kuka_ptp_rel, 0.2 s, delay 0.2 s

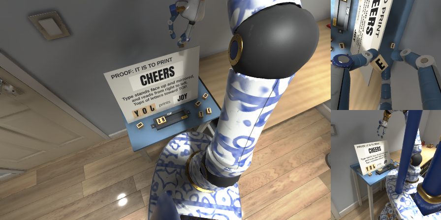R joints -20 16 -12 77 21 86 -10, 500 164 1146, -1 30 -95, 95 29 8, 29, tips 0 -24 147, 17 10 145, -21 12 147. Torso joints 490. Base. Head 7 63. Camera 2 158 1494, 45 5 -89, 11 -99 0

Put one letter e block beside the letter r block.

PTP_REL {A1 0.62, A2 -4.41, A3 1.11, A4 12.31, A5 2.32, A6 -5.35, A7 -9.83}
GRIP(14.4)
